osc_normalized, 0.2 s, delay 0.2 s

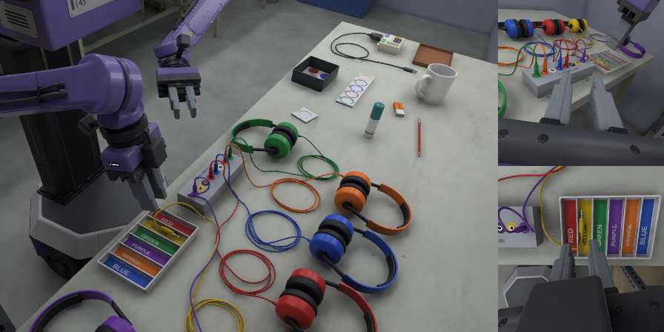R 542 -385 831, 25 3 -97, 10 -100 0, 20. L 460 -148 844, 64 -76 -14, -77 -64 0, 24. Camera 842 -762 1327, -25 71 -66, 91 41 9

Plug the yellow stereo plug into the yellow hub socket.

[-0.006, 0.023, -0.023, -0.020, 0.039, 0.172, 0.57, -0.001, -0.002, 0.000, 0.000, 0.000, 0.000, 0.49]
